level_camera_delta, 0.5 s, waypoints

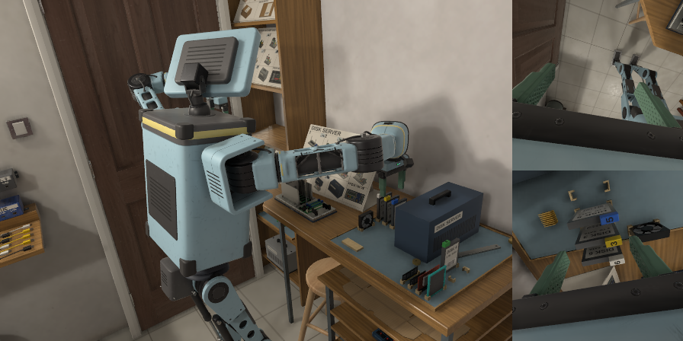R 421 647 1236, 0 100 0, -86 0 -51, 83. L -216 442 1670, 0 100 0, 58 0 -82, 110. Base. Camera 791, -4 39 92, 99 12 0

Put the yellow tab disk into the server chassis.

R500552501 L500500500 B500500500
